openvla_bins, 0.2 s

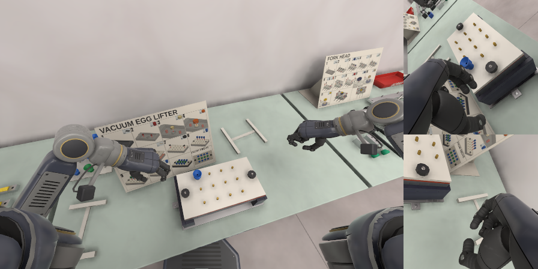R 361 47 572, 0 60 80, -91 -34 25, 7, tips 17 30 107, 18 63 108, 7 43 74, -10 40 66, -21 39 59. L -157 139 495, 0 60 80, -99 13 -9, 43, tips 15 -18 124, 24 -76 125, 6 -76 126, -10 -41 66, -21 -39 59. Base. Head 0 52. Camera 674, 0 -61 -79

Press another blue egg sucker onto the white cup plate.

128 128 128 128 128 128 20 128 128 128 128 128 128 128 128 128 128 128 128 128 128 128 91 123 121 128 120 119 113 128 128 128 128 128 128 128 128 128 128 128 128 128 128 128 128 128 128 128 128
